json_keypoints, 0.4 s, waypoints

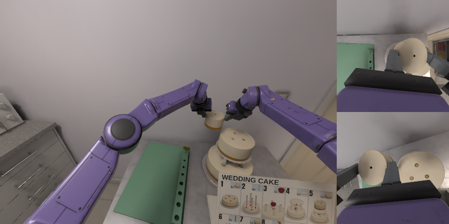R 745 -103 373, 50 27 -82, 18 -96 -21, 0. L 740 15 373, 52 -22 -83, -8 -97 21, 0. Base. Camera 138 28 721, 82 27 -50, 31 -95 0
{"right": {"points": [685.3, -136.3, 471.4, 743.3, -93.8, 374.8, 746.9, -113.1, 370.6]}, "left": {"points": [677.8, 41.7, 472.6, 739.2, 5.4, 375.6, 740.8, 24.9, 371.4]}, "base": [0.0, 0.0, 0.000]}

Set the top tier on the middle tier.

{"right": {"points": [683.2, -133.8, 473.4, 741.0, -89.9, 377.3, 744.8, -109.0, 372.9]}, "left": {"points": [676.0, 39.2, 474.6, 737.4, 1.5, 378.1, 739.1, 20.9, 373.6]}, "base": [0.0, 0.0, -0.043]}
